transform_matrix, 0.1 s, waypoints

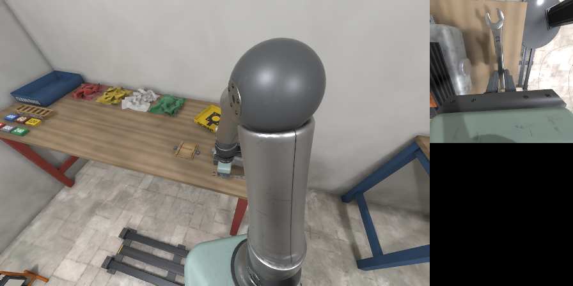R 374 32 59, -1 -1 -100, -95 31 1, 12. Head -10 48. Camera 10 137 680, 65 -11 -75, -17 -99 0
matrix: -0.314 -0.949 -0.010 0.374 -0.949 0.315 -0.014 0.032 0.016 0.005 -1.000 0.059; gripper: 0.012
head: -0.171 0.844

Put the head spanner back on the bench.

matrix: -0.267 -0.964 -0.003 0.374 -0.964 0.267 -0.014 0.031 0.014 -0.001 -1.000 0.042; gripper: 0.000
head: -0.173 0.844
